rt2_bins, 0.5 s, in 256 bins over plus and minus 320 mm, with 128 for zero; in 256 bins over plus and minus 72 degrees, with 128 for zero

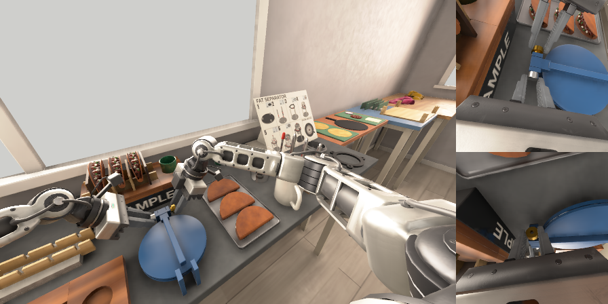R 506 -109 45, 11 48 -87, -99 -3 -15, 24. L 506 -23 38, 3 -70 -71, -100 -3 -1, 21. Base. Head -32 30. Camera 115 -48 444, 73 -46 -50, -54 -84 0

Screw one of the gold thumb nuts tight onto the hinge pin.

0 128 128 128 128 129 128 222 128 128 128 128 127 128 196 128 128 128 128 128
